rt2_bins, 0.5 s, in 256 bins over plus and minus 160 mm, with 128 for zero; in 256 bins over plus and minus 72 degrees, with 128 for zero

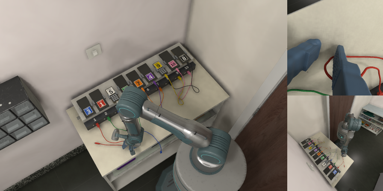R 395 285 820, 22 26 -94, 59 73 34, 26. Base. Camera -120 429 2403, 42 -24 -88, -55 -84 -3

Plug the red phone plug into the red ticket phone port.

0 125 124 159 124 132 133 181 128 128 128
